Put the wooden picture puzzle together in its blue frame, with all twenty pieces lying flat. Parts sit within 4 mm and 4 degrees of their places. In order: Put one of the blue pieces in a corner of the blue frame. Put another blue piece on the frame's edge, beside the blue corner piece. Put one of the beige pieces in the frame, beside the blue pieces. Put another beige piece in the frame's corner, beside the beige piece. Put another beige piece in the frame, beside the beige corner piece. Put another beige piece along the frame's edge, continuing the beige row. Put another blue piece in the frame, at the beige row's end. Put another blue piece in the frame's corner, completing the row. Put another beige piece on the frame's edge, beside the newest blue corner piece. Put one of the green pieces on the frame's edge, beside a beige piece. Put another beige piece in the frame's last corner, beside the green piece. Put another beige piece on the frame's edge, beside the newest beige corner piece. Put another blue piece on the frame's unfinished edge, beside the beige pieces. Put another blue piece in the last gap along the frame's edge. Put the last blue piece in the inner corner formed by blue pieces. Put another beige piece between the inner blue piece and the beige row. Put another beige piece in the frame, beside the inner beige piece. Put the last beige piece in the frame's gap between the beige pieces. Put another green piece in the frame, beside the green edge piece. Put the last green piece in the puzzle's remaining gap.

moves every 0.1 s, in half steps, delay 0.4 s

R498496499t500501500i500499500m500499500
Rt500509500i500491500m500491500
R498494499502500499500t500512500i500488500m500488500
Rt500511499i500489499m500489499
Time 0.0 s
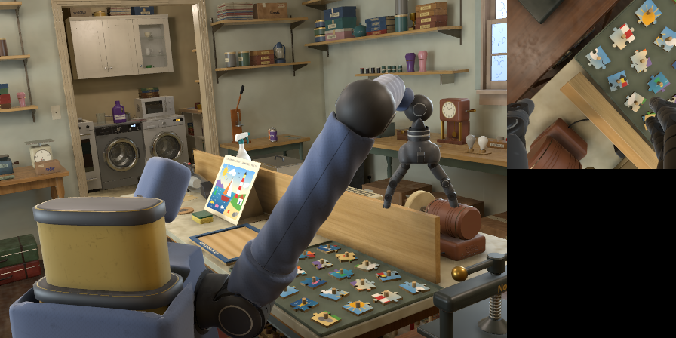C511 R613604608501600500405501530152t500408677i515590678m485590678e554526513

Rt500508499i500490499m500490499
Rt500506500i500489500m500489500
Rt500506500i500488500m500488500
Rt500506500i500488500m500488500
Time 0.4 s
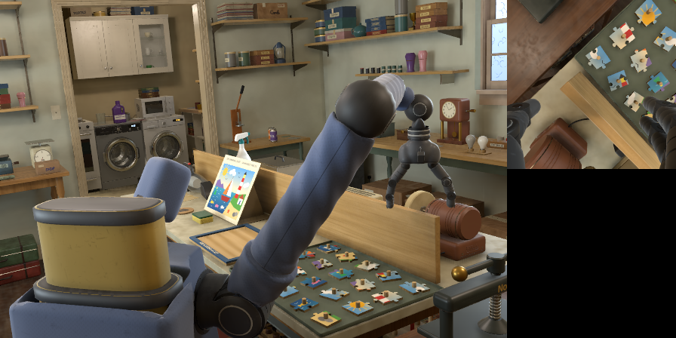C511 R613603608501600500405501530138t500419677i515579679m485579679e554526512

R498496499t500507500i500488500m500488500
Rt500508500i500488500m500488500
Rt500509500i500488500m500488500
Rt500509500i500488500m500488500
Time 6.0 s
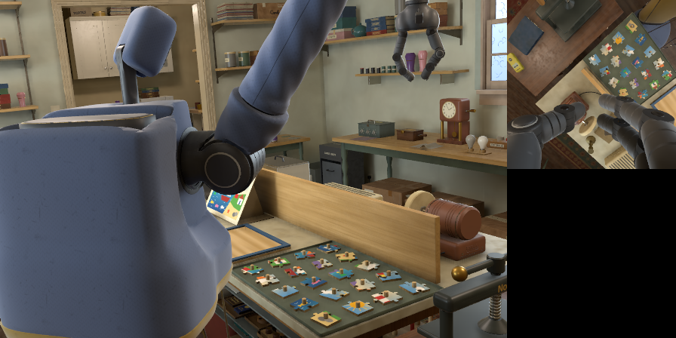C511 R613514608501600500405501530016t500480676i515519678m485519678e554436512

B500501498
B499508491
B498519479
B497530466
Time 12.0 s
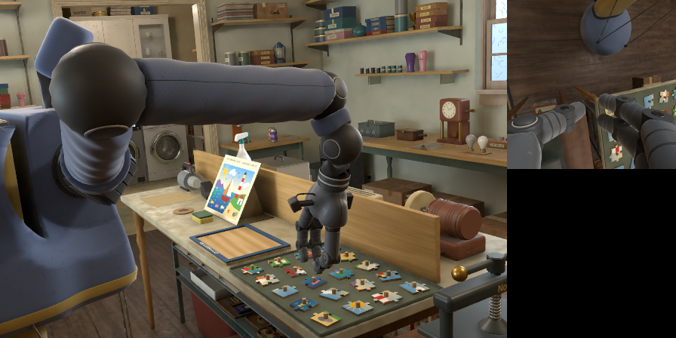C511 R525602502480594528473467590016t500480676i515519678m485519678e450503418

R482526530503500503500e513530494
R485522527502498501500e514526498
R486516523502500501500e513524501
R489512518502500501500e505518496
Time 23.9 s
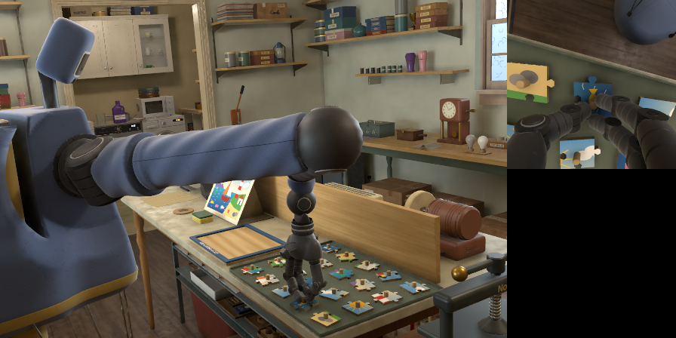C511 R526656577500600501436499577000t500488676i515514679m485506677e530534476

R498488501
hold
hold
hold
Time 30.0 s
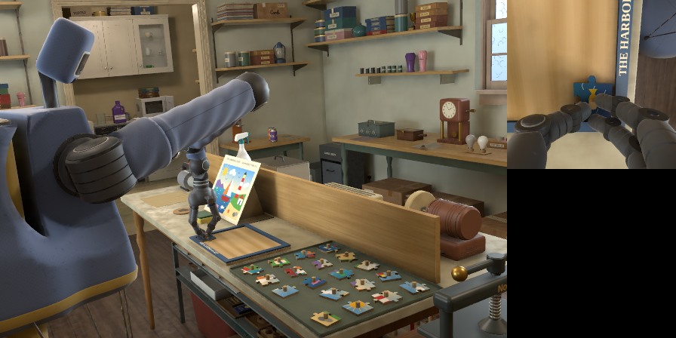C511 R444655731500600500409500459000t500488676i515514678m485506677e495520648

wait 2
R494496502
R488496503502500499500
R490502503
R496506499t500503499i500495498
R498506499t500501500i500498500
Rt500499500i500501500m500501500
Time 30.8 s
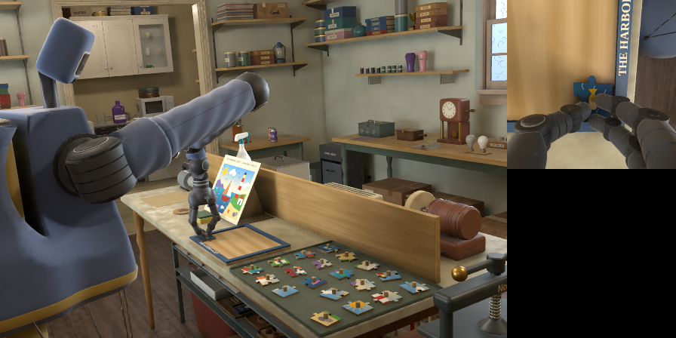C511 R443655731500600500409500459000t500488677i515514678m485506677e495519648

Rt500497500i500502500m500503500
R498504501t500496500i500504500m500504500
R498498501t500494500i500506500m500505500
R499492498t500491501i500508501m500509501
R501474496
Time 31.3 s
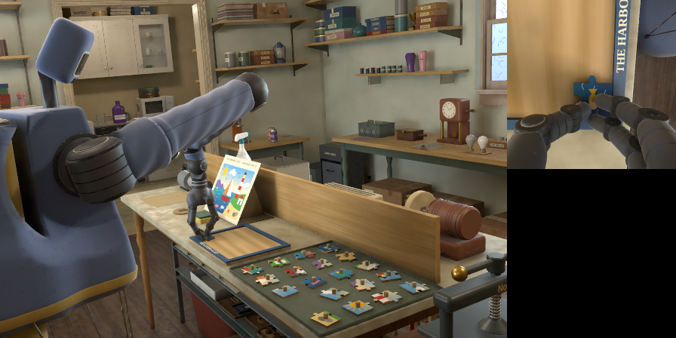C511 R442655731500600501409500459000t500488676i515514678m485506677e494520649

R506456492t500497500i500501500m500506501
R526440474i500498500
R546434451t500501500
R570436434e557450423
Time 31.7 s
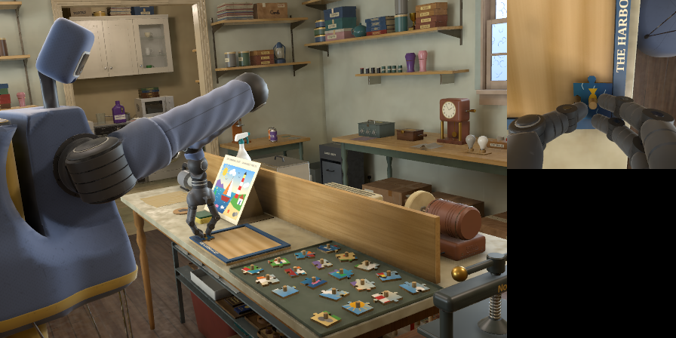C511 R442655731500600501409500459011t500482676i515519678m485512677e495520648

R583446420m500501500e562454411
R590462414e567468406
R593476413e566480404
R595486410e563486401
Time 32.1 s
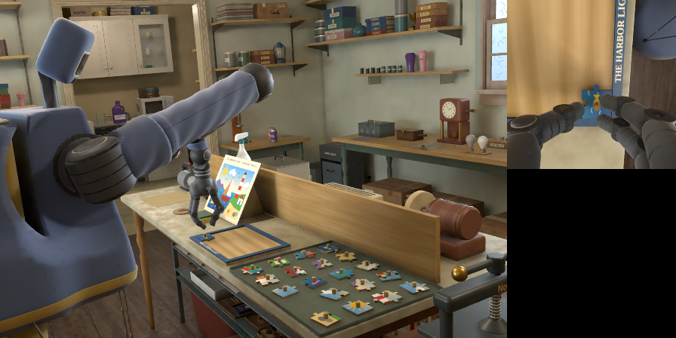C511 R448643726500600502409501459017t500479676i515520678m485518678e500511640

R593492411498498501500e557492402
R591492411e551494402
R593494411e548496399
R593496413e543498398
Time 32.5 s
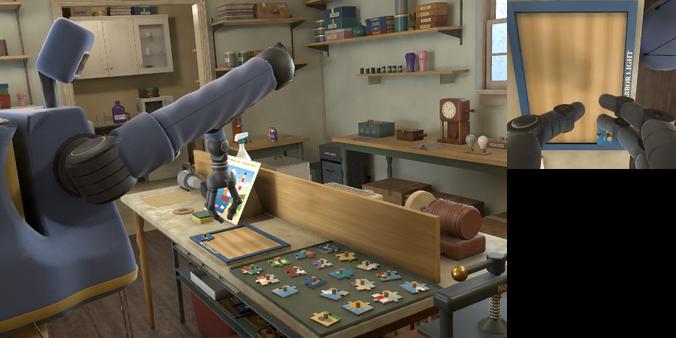C511 R468634708500600502409501459017t500480677i515519678m485519678e515503619

R593494413e537498398
R591494411e529498400
R593494411
R592494413498498499500
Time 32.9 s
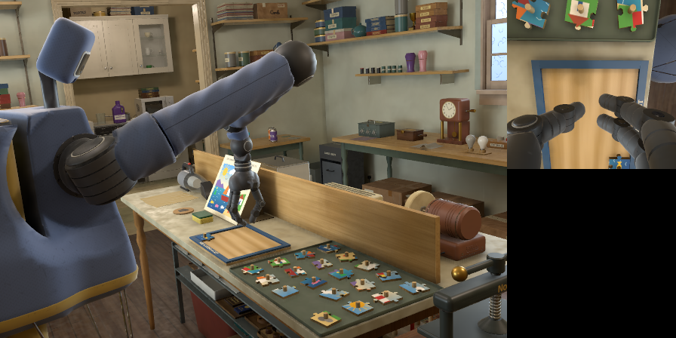C511 R489633687499600502409500458017t500480677i515519678m485519678e527500595

R592496413e519506401
R592500413e515508406
R592504413e513512407
R592512413e511520409
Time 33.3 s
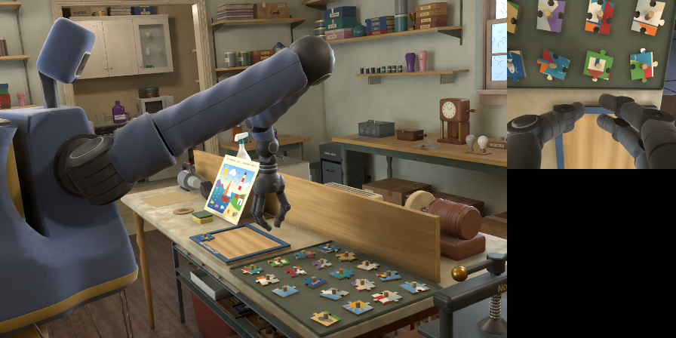C511 R510633667499600502409500458017t500480677i515519678m485519678e535500571

R588522416e519552407
R582532422e519562415
R576540430e511546438
R557544446
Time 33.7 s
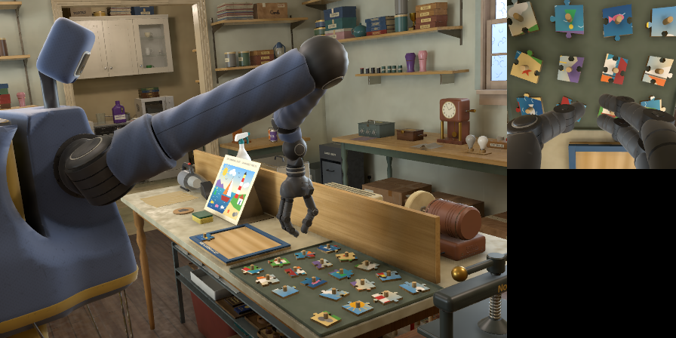C511 R531633647499600501410500457017t500480677i515519678m485519678e538501548

R539544464500500500500e510548470
R521538479e512558478
R510530491499500498500e510544491
R499514498
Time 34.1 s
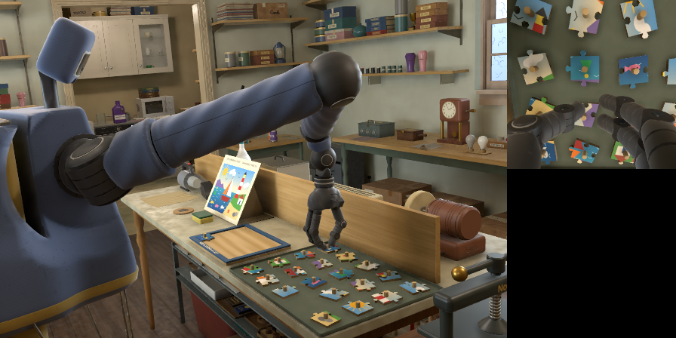C511 R550641630499600500410499457017t500480677i515519678m485519678e541511530

hold
hold
hold
R500506500
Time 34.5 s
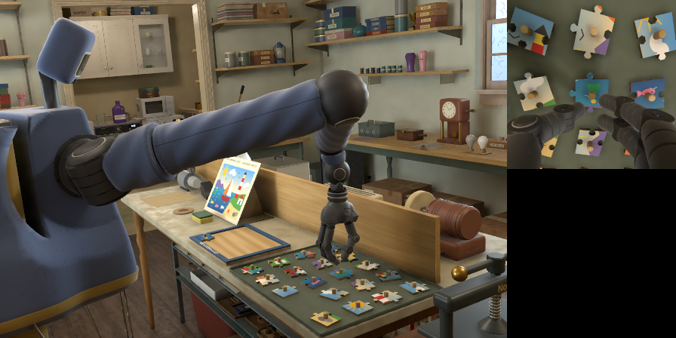C511 R556650624498600500410499457017t500480677i515519678m485519678e543520525

R502514501
R501518502
R498518501
R498516501
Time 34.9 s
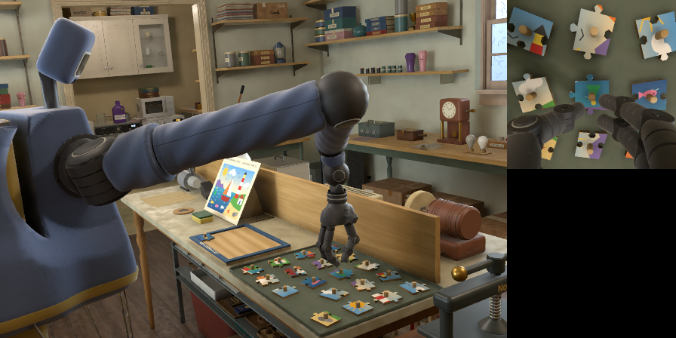C511 R556650624499600500410499457017t500480677i515519678m485519678e543520525

R498512501
R498508501
R498504501t500504500i500496500m500497500
Rt500505500i500495500m500496500
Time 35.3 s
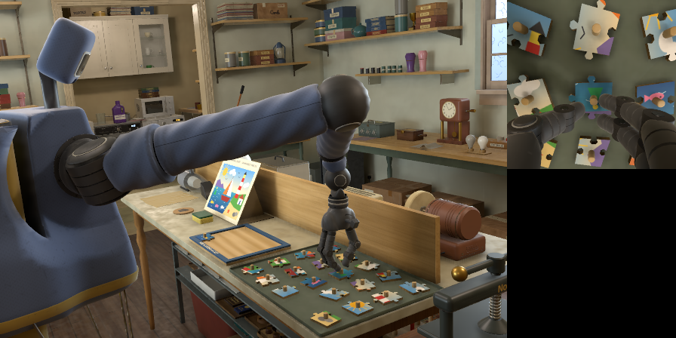C511 R557655624499600500410499457017t500480677i515519678m485519678e544523526

Ri500498500
Rt500505500i500500499m500496500
Rt500505500m500496500
Rt500505500m500496500
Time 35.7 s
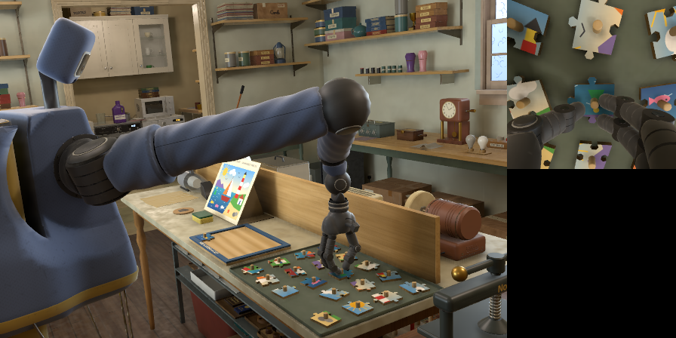C511 R557657624499600500410499457016t500480676i515519678m485518678e544524527

Rt500505500m500496500
Rt500504500m500496500
Rm500496500
Ri500498500m500500499
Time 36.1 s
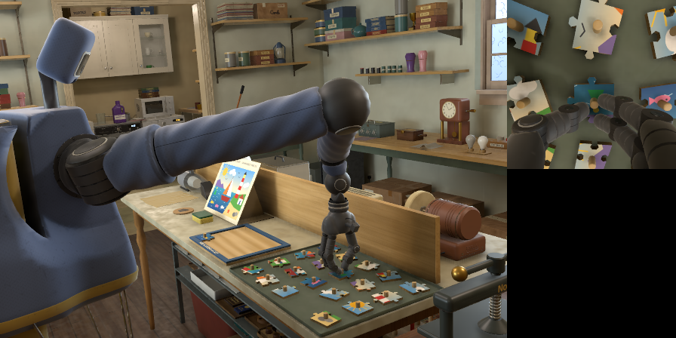C511 R557657624499600500410499457007t500486677i515518678m485513678e544524527

Rt500503498i500496499m500499499
hold
Rt500504498i500495498m500498499
R496494499m500498500
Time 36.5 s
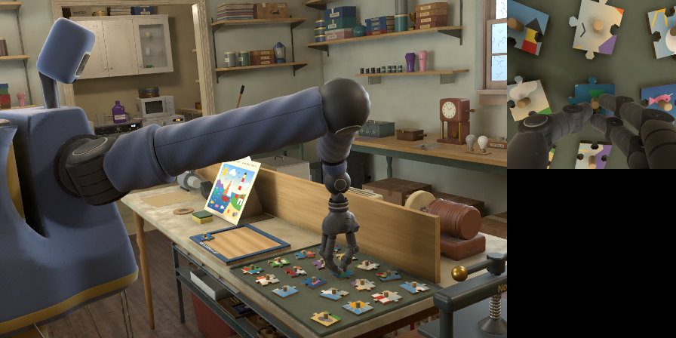C511 R557657624499600500410499457000t500491677i515519678m485508678e544524527

R496488499i500495499
R498480501
R498474501
R498472501
R498472501
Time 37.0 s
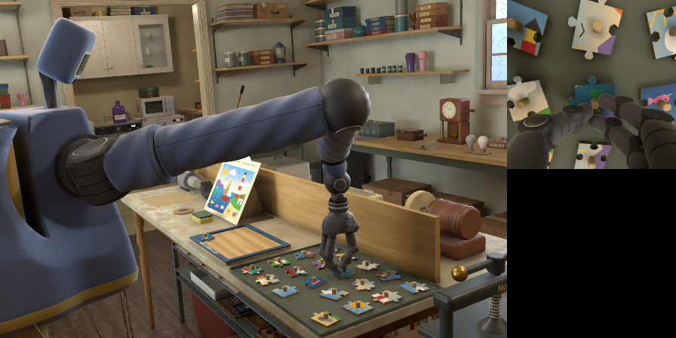C511 R557657624499600500410499457000t500491676i515518678m485507677e544524527

R498480501
R496488501
hold
hold
